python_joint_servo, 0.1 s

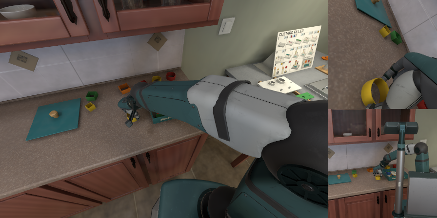R joints -49 1 120 21 -16, 373 368 944, 16 -8 -98, 47 88 0, 32, tips 15 14 124, 15 78 126, 6 43 71. Torso joints 478. Base. Head 6 50. Camera 17 182 1426, 64 7 -76, 11 -99 0
arm.servo_j([-0.856, 0.013, 2.093, 0.365, -0.285])
arm.gripper.move(0.032)
arm.move_thumb(0.015, 0.014, 0.124)
arm.move_index(0.015, 0.078, 0.126)
arm.move_middle(0.006, 0.043, 0.071)
torso.move(0.478)
base.move(0.000, 0.000, 0.000)
head.move(0.106, 0.867)

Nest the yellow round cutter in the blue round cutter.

arm.servo_j([-0.852, -0.017, 2.045, 0.442, -0.288])
arm.gripper.move(0.028)
arm.move_thumb(0.015, 0.017, 0.124)
arm.move_index(0.015, 0.076, 0.126)
